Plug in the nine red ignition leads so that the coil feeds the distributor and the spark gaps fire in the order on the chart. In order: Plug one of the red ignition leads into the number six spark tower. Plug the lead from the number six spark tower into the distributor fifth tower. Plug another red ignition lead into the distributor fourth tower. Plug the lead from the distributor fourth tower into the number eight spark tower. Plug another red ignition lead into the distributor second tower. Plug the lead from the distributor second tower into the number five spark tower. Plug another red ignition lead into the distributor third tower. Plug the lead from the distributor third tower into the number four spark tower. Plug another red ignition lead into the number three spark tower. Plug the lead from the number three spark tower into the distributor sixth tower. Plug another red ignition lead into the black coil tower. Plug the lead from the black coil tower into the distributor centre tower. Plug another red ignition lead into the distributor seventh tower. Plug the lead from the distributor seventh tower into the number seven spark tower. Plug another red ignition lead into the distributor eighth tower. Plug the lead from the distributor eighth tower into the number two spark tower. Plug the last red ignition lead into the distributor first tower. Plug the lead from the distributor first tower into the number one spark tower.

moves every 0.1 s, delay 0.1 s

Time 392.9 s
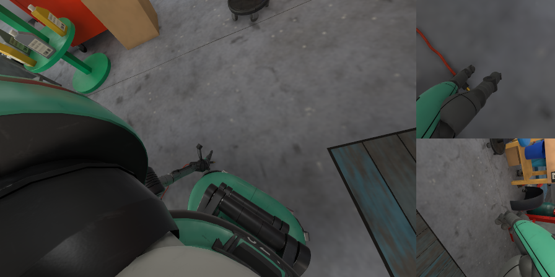C567 R616495237560580489478529593096t515464606i521630607m504630608r487631604l470624585e611512171 L456721279576564513565426484049t568412587i534353592m506343598r477352593l451376582e424592244 E535550

L506509499500502500500
L499507500
L497507500
L496506502
L498505502
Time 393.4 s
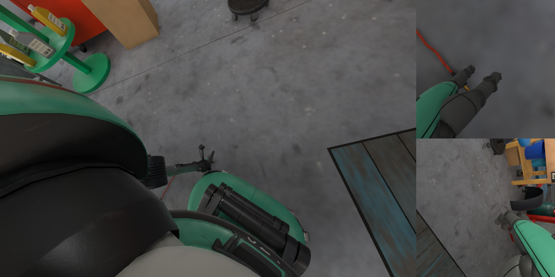C567 R616495237560580489478529593096t515464606i521630607m504630608r487631604l470624585e611512171 L458724278576564511565426483049t568412587i534353592m506343598r477352593l451376582e428593256 E535550

L499504500
L500503500500500501500
L500502500
L500502499
hold
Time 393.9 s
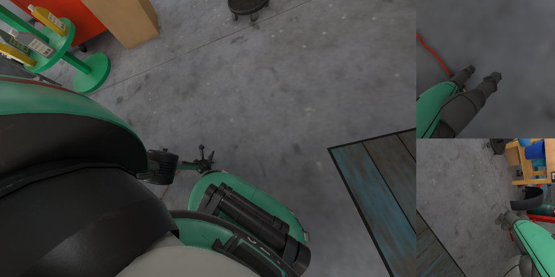C567 R616495237560580489478529593096t515464606i521630607m504630608r487631604l470624585e611512171 L457726279576564511565426483049t568412587i534353592m506343598r477352593l451376582e435594259 E535550

L501501500
hold
hold
L500500500
hold
